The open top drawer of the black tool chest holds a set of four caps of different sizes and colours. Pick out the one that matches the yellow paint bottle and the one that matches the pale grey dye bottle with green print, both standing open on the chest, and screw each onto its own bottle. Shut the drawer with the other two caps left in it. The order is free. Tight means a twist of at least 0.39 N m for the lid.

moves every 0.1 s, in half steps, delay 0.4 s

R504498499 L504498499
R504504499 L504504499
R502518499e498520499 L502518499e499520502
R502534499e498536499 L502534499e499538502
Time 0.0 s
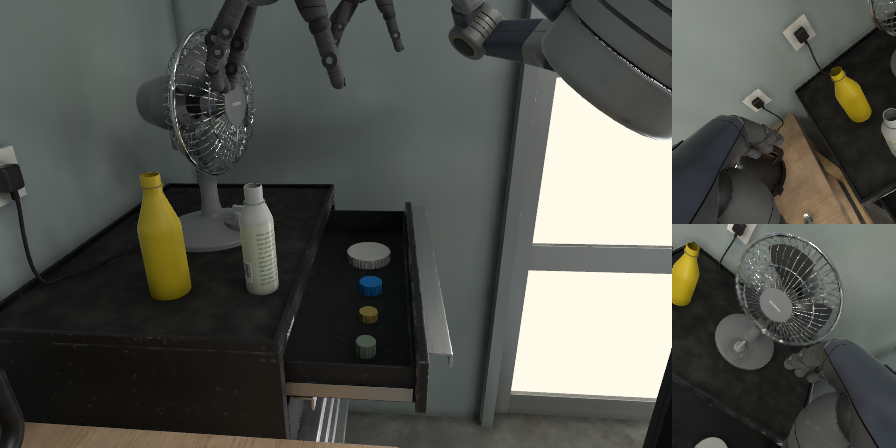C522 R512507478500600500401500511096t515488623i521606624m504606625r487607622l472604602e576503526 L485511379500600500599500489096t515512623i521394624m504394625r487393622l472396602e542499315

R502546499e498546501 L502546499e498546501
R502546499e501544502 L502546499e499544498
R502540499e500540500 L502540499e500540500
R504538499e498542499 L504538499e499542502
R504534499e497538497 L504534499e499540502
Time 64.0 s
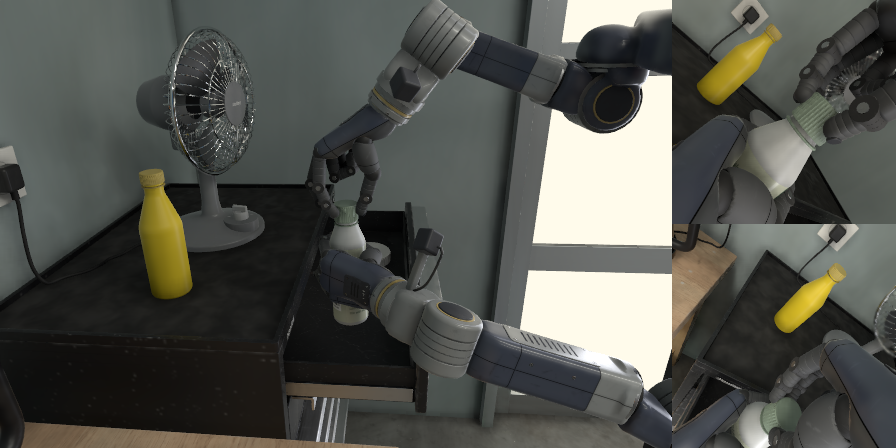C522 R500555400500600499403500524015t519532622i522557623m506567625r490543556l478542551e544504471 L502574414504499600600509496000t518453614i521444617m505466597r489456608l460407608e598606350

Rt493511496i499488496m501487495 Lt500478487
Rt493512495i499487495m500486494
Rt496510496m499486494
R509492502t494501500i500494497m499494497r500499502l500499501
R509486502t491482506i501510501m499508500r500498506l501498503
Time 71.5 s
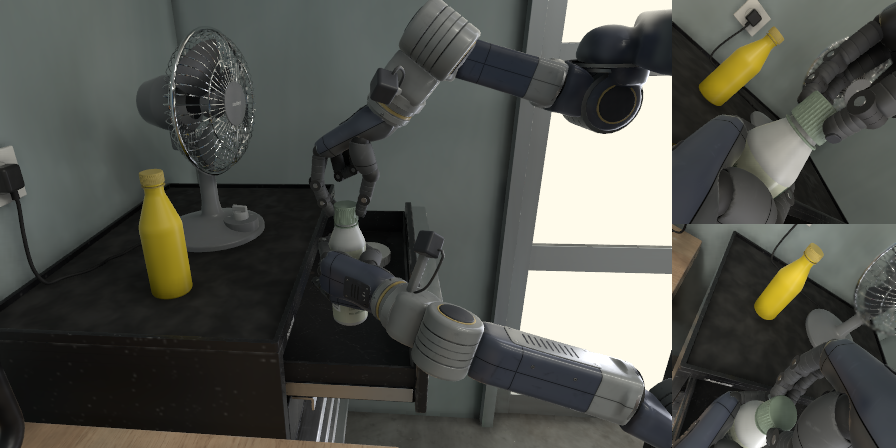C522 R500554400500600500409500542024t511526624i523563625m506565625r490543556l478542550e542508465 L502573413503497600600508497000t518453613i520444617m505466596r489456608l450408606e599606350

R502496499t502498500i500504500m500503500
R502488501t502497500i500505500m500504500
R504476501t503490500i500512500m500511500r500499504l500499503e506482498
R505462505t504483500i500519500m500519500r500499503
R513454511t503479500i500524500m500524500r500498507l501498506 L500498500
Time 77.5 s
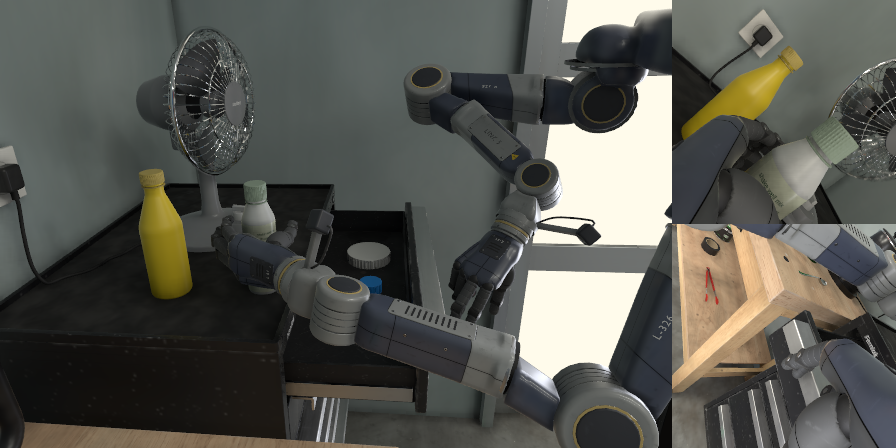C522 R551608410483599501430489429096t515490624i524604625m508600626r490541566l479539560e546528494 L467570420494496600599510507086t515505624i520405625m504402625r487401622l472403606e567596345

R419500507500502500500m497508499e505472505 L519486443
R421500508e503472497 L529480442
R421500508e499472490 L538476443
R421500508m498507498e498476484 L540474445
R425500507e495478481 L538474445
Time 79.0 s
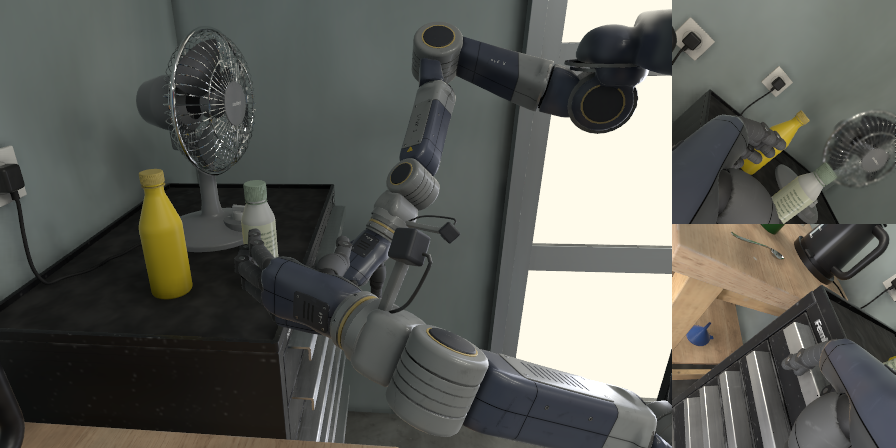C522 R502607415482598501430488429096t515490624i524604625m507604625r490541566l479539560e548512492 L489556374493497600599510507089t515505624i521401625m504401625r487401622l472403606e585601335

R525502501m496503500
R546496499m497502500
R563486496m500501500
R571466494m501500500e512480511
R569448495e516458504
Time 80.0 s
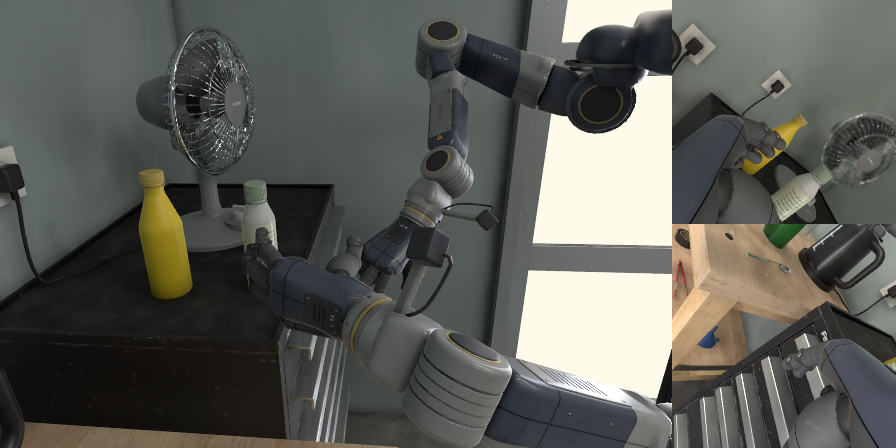C522 R520599414482598501430488430096t515490624i524604625m506604626r490541566l479539560e552507497 L490555373494496600599510507089t515505624i521401625m504401625r487401622l472403606e585600335

hold
hold
hold
hold
hold
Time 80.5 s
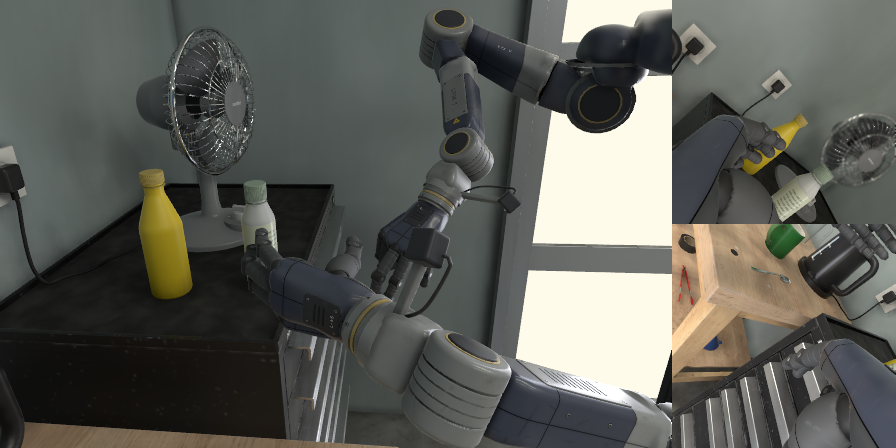C522 R523595413483598502429489430096t515490624i524604625m506604626r490541566l479539560e553505497 L489555373494496600599510507089t515505624i521401625m504401625r487401622l472403606e585600335

hold
hold
hold
hold
hold
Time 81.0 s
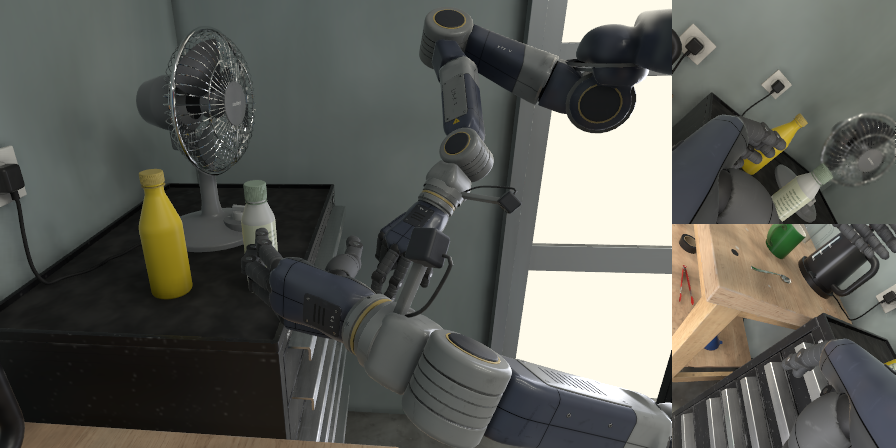C522 R523595413483598502429489430096t515490624i524604625m506604626r490541566l479539560e553505497 L489555373494496600599510507089t515505624i521401625m504401625r487401622l472403606e585600335

done
